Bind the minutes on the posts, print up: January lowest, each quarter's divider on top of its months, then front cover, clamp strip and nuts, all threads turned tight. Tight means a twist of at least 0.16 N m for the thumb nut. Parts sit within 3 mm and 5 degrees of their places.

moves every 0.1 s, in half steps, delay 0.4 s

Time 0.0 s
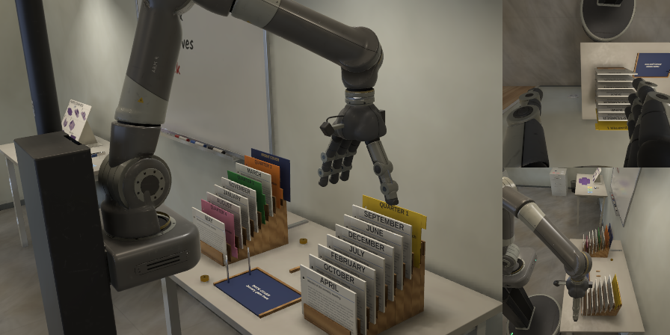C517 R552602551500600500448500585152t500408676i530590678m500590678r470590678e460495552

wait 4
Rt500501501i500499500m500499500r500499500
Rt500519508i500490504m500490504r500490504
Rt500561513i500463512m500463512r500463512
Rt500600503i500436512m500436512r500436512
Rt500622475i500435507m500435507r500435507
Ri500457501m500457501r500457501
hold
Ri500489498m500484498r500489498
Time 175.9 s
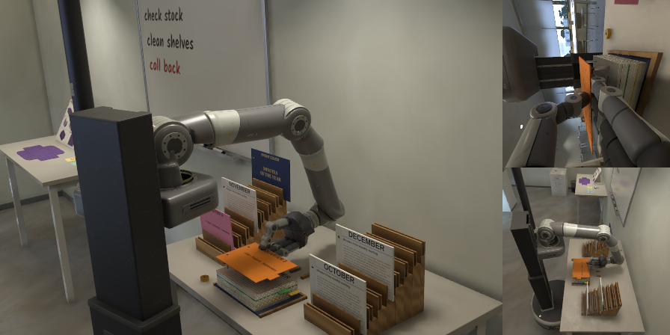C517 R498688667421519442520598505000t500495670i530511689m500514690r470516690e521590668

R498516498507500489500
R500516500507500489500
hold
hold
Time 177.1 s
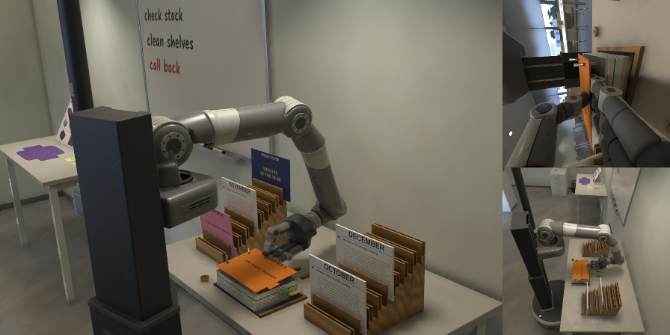C517 R501692666422528444528596510000t500496670i530511689m500514690r470517690e522588667

R523472495509500489500
R516464486512498483500e509416473
R513458477517498478500e509392459
R512458471519498474500
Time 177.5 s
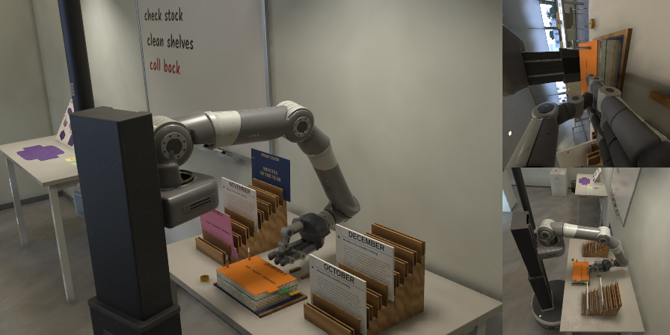C517 R511692665423530444529595511000t500500668i530507689m500514690r470511689e523591665

R511462463522500472500
R509466459522500470500
R511466457522498470500
R511468457522498472500
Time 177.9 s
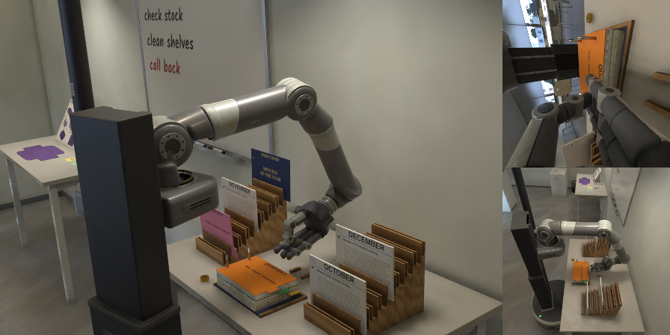C517 R515684661429547447542588521000t500500668i530507689m500516690r470511689e525573660

R511470457522498472500
R512470455522500472500
R512472451522500472500
R514472449522498470500
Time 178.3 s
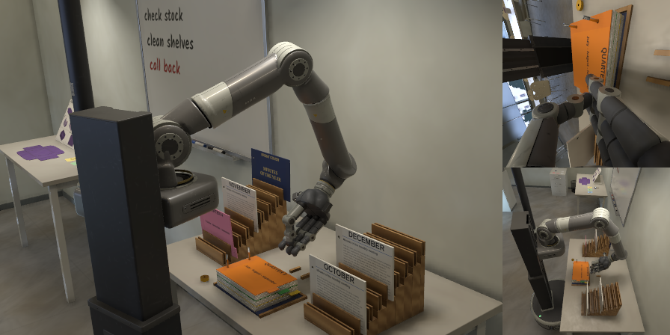C517 R517677652442569457560572535000t500500668i530507689m500516690r470511689e522548648

R515472447522498470500
R515474447520498472500
R517476444520498472500
R519476444522498472500
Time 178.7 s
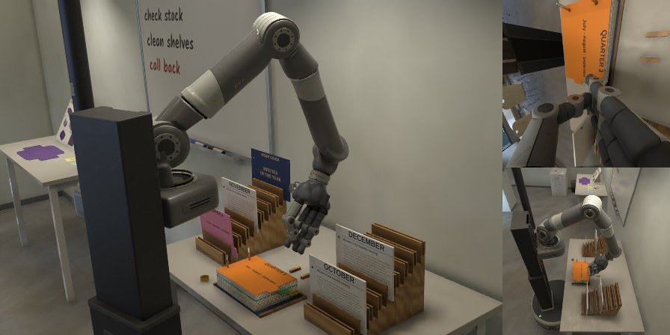C517 R520671642459586469573551546000t500500668i530507689m500516690r470511689e513527634

R519476442522498472500
R520476438520500472500
R520478438520500472500
R519484444519498476500
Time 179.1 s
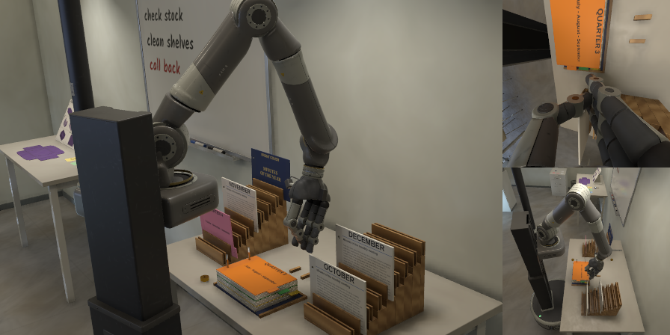C517 R524666630480597484581525553000t500500668i530507689m500516690r470511689e500512621

R518486450517498478500
R516490454517500480500e466492446
R513492461514500484500
R512496465512498485500
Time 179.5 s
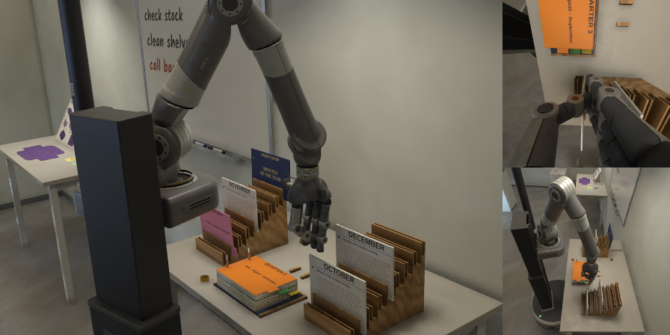C517 R529661617501600499583499555000t500500668i530507689m500516690r470511689e487504608

R512500467510498485500
R509506475508500487500
R504508484505500493500
R501506494502500496500
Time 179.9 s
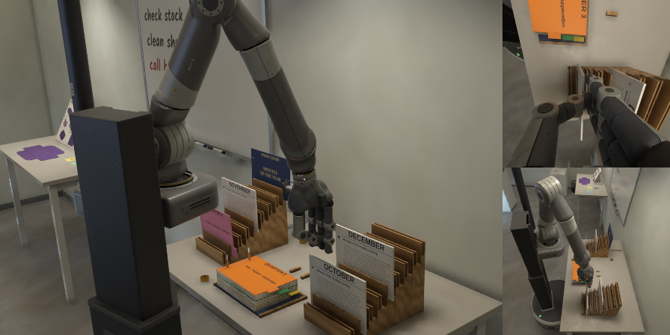C517 R532659609514599509582483555000t500500668i530507689m500516690r470511689e479502595

hold
hold
hold
Rt500493504
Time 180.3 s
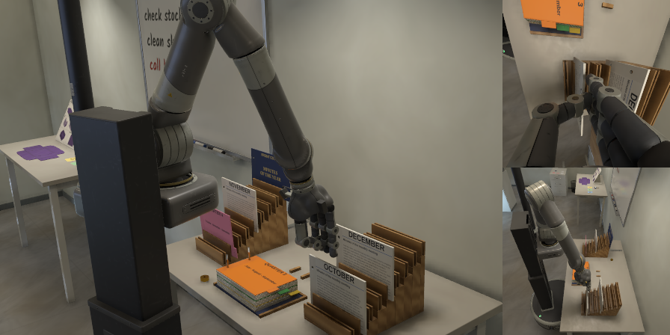C517 R535660603523596515579473554000t500500668i530507689m500516690r470511689e476504584

hold
Rt500493504
Rt500493504
Rt500493503
Rt500493503
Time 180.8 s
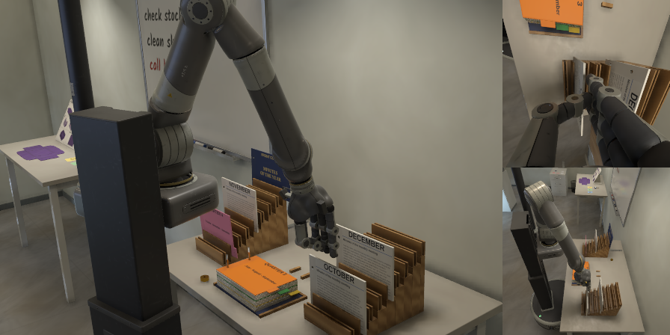C517 R535660603523596515579472554000t500499668i530507689m500515690r470511689e476505583

Rt500494502
Rt500494502
Rt500495501
Rt500495501
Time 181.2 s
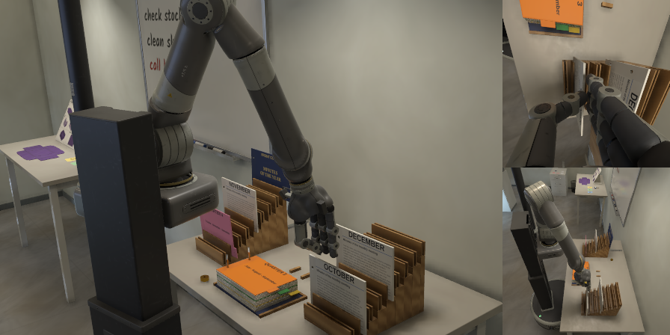C517 R535660603523596515579472554000t500490673i530507689m500512690r470511689e476505583

Rt500495501
hold
R502502500
R506512499500504502500
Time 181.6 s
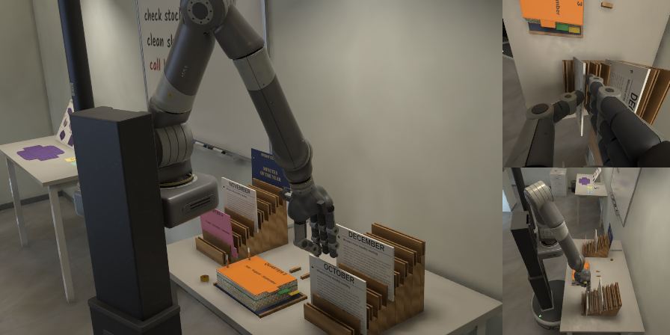C517 R535660603523596515579472554005t500483675i530507689m500511689r470511689e476505583

R510522499500508502500
R510528499500508500500
R506530499
R500530498
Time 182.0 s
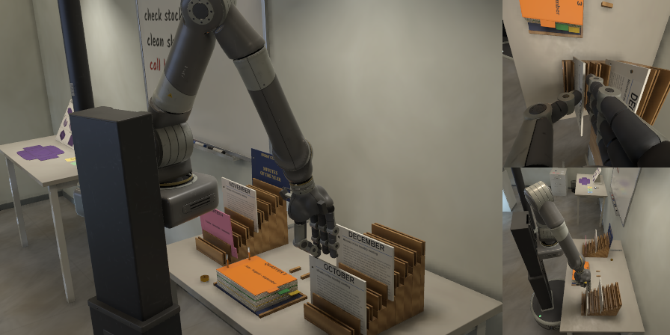C517 R535660603523596515580472554009t500480676i530507689m500511689r470511689e476505583

R498530498500498500500
R496528498500494500500
R493524495500492500500
R494512497500494500500
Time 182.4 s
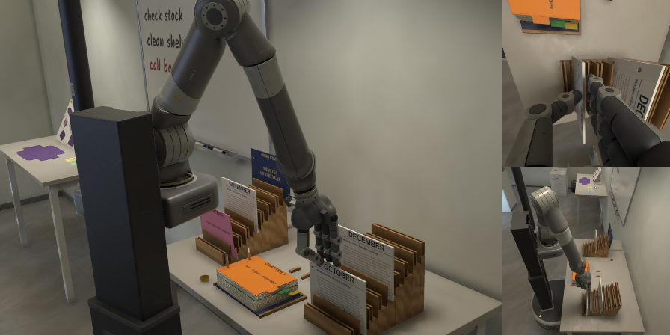C517 R537667603523596515582473550009t500479676i530507689m500511689r470511689e483508583

hold
R498500500
hold
Rt500511498
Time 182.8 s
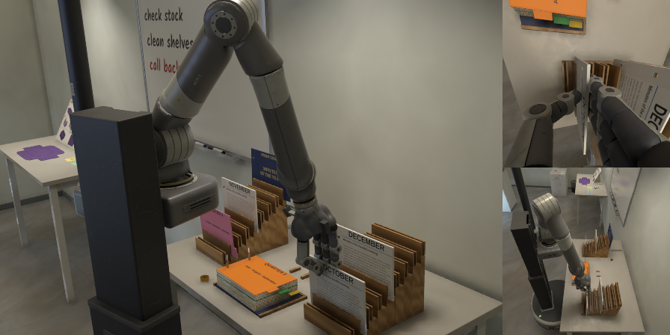C517 R536672602522596516580473554009t500479676i530509689m500511689r470511689e488513580

Rt500512497
Rt500512497
Rt500513495
Rt500514494
hold
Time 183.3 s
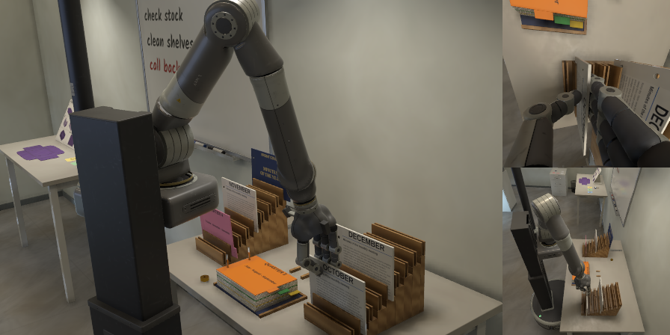C517 R536672602522596516580473554007t500481676i530509689m500511689r470511689e489513579

Ri500494499m500498500
Rt500511495
Rm500496499
hold
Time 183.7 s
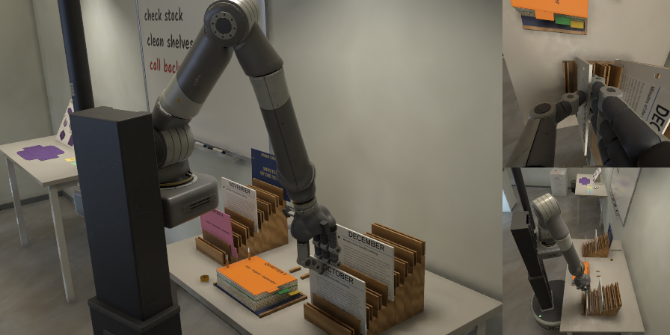C517 R536672602522596516580473554000t500488675i530511689m500512690r470511689e488513579

hold
R500500500t500512494m500493498
Rt500513494
hold
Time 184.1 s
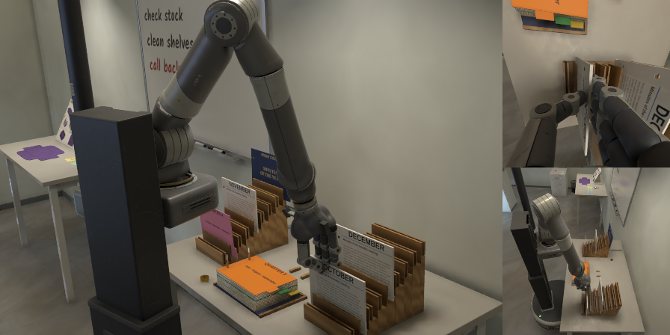C517 R536672602522596516580473554001t500489674i530511689m500514690r470512689e489513579

hold
hold
hold
hold
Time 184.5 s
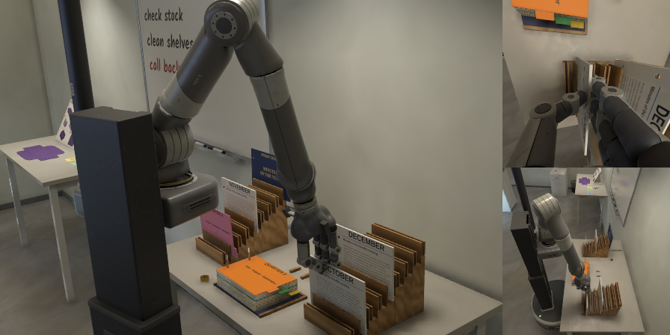C517 R536672602522596516580473554001t500489674i530511689m500514690r470511689e489513580

hold
hold
R502478500
R502454502
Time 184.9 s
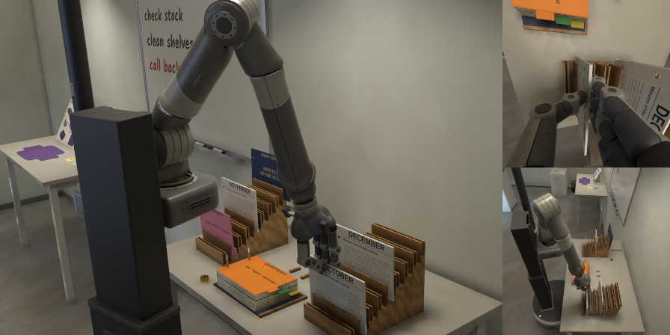C517 R535672602522596516580473554001t500489674i530510689m500514690r470511689e489513580

R500428502
R500416504500498500500e424450529
R494442515495498507500e457460553
R486476531490500517500m500489497r500498499e496478564
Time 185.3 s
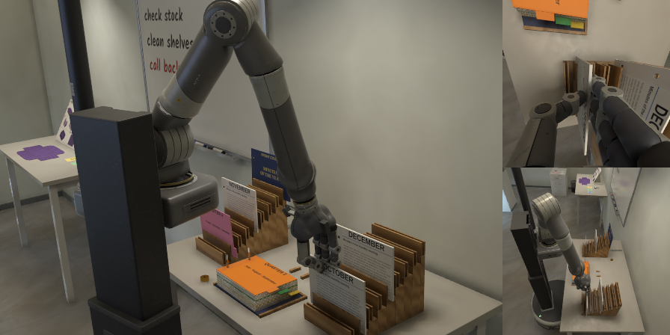C517 R536671602522596516580473554001t500489675i530510689m500514690r470511689e487512580

R483490538485500522500r500496499e515488562
R479496542483500524500e523496555
R474502545481500526500m500493499e534504553
R474504549478500530500
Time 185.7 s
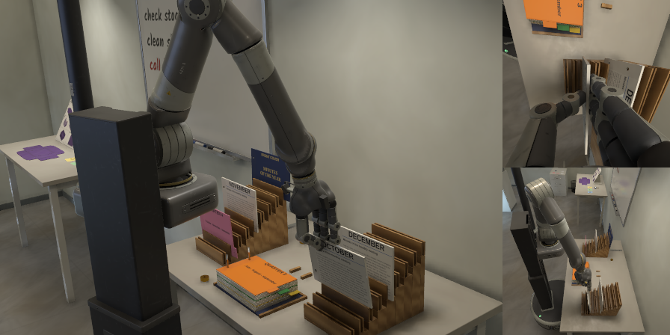C517 R535656603520597514580476555000t500489675i530510689m500512689r470513690e474502588

R474506551478500530500
R474508551478500530500
R472510551480500530500
R474512551480500530500
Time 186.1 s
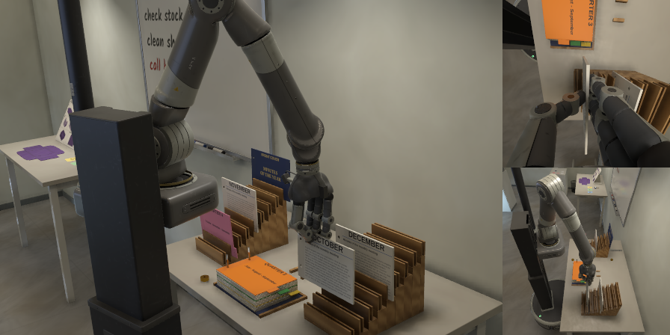C517 R530655612502600502582498557000t500489675i530510689m500511689r470513689e479501600

R474512551478500530500
R472512551478500530500
R472512551480500530500
R472514551480500530500
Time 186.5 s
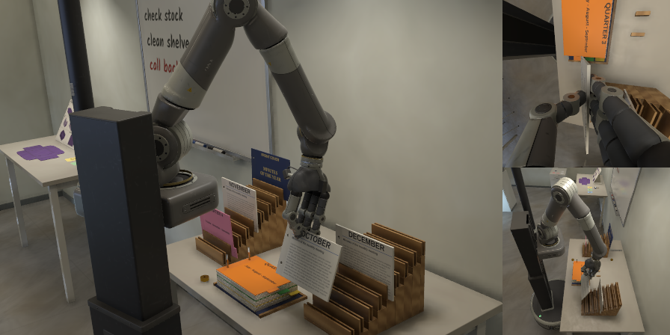C517 R524656622482598488581522555000t500489674i530510689m500511689r470513690e491506611

R472516551480498530500
R472518551480500530500e556572551
R474518549480500530500e552578551
R472518549480500530500
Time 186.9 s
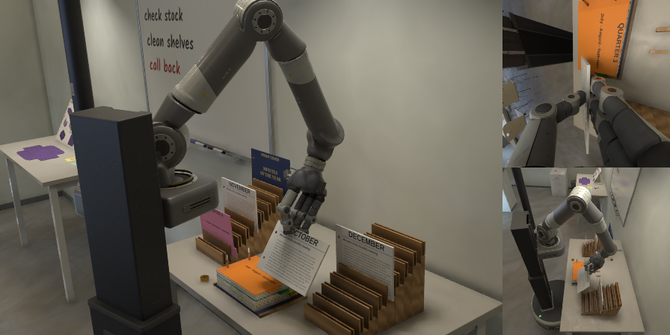C517 R517659634458586471571551548000t500489674i530510689m500512689r470513690e504516622

R472520551480500530500
R472524551478500528500
R472528549478500528500
R472534549480500530500
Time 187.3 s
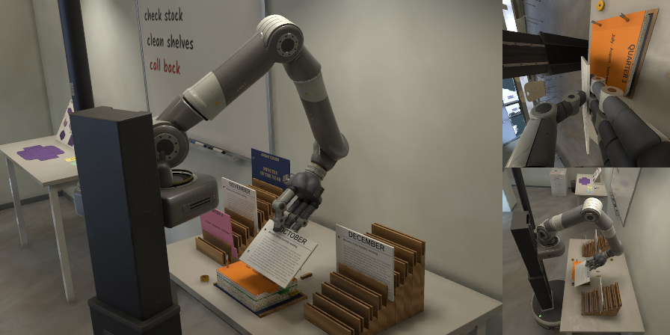C517 R510663645440569459557572539000t500489674i530510689m500512689r470514690e516532633

R472540547480500528500
R477550539483500524500
R482552530488500519500
R488544517493500511500
